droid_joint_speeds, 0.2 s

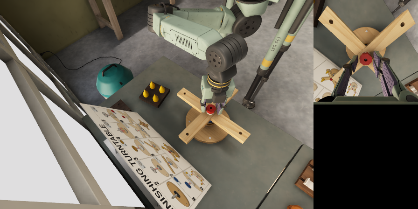R joints 39 103 -71 115 -71 101 -147, 615 148 129, 1 0 -100, -73 68 0, 41. Torso joints 567. Base. Camera 914 292 661, -27 -47 -84, -73 67 -14

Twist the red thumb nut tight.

[-0.04, -0.02, 0.01, -0.02, -0.02, 0.06, -0.34, 0.66, 0.000, 0.000, 0.000, 0.00]
